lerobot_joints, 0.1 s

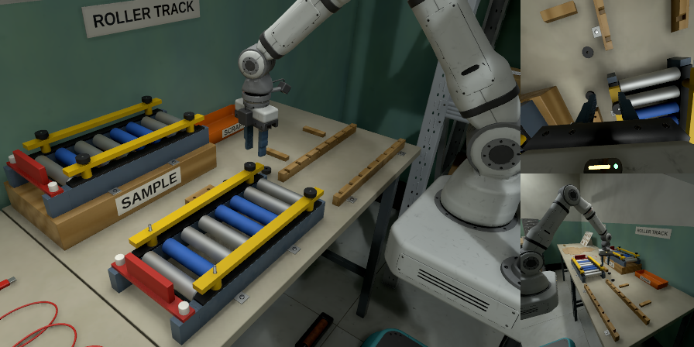R joints -18 31 105 0 44 115, 559 157 132, 0 0 -100, -99 12 0, 40. Torso joints 539. Base. Camera -51 850 622, 55 -65 -52, -75 -66 2
{"j1.pos": -17.6, "j2.pos": 30.9, "j3.pos": 104.8, "j4.pos": -0.3, "j5.pos": 44.4, "j6.pos": 114.6, "grip.pos": 36, "t1.pos": 539.5, "forward.pos": 0.0, "left.pos": 0.0, "turn_left.pos": 0.0}

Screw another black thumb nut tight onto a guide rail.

{"j1.pos": -15.7, "j2.pos": 31.1, "j3.pos": 104.5, "j4.pos": -0.4, "j5.pos": 44.4, "j6.pos": 92.2, "grip.pos": 36, "t1.pos": 539.5, "forward.pos": 0.1, "left.pos": -0.1, "turn_left.pos": 0.0}
